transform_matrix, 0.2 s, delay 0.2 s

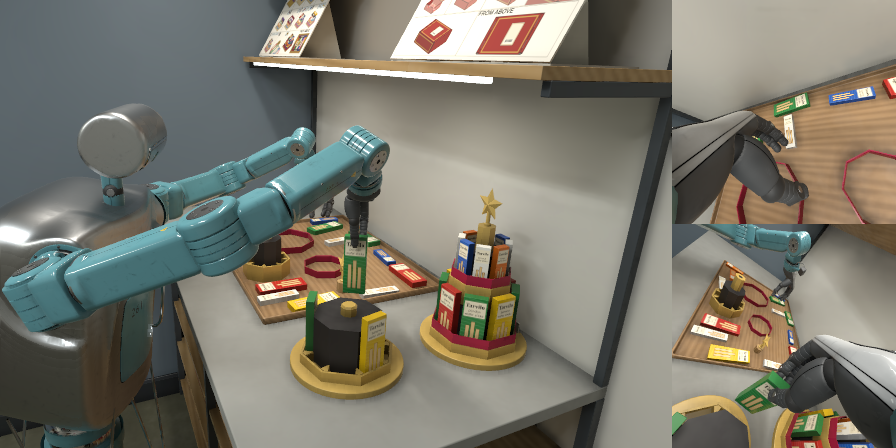R 615 -30 231, 0 0 -100, 19 98 0, 11, tips 16 33 125, 21 59 126, 4 59 126. L 548 437 136, -8 -22 -97, -55 -81 22, 61, tips 15 -9 124, 21 -85 126, 4 -85 125. Base. Camera 527 -943 568, 5 95 -32, 100 -4 3
right matrix: -0.982 0.188 0.001 0.615 0.188 0.982 0.003 -0.030 -0.001 0.003 -1.000 0.231; gripper: 0.011; thumb: 0.016 0.033 0.125; index: 0.021 0.059 0.126; middle: 0.004 0.059 0.126
left matrix: 0.833 -0.548 -0.076 0.548 -0.550 -0.807 -0.215 0.437 0.057 0.221 -0.974 0.136; gripper: 0.061; thumb: 0.015 -0.009 0.124; index: 0.021 -0.085 0.126; middle: 0.004 -0.085 0.125
base: 0.000 0.000 0.000

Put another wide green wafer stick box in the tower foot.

right matrix: -0.982 0.189 0.001 0.615 0.189 0.982 0.002 -0.034 -0.001 0.002 -1.000 0.228; gripper: 0.000; thumb: 0.017 0.044 0.122; index: 0.021 0.052 0.123; middle: 0.004 0.056 0.124
left matrix: 0.957 -0.288 -0.019 0.551 -0.288 -0.948 -0.133 0.487 0.020 0.133 -0.991 0.121; gripper: 0.062; thumb: 0.015 -0.008 0.124
